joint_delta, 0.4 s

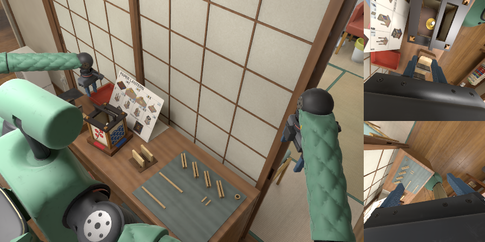R joints 112 74 -84 111 -74 112 -97, 618 -479 681, 0 0 -100, -67 -75 0, 110. L joints 65 94 -75 119 86 -80 -54, 540 604 329, 0 0 -100, -99 -17 0, 36. Torso joints 848. Camera -52 -600 1392, 53 46 -71, 69 -73 4

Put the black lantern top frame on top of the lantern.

L500506504490504498484500
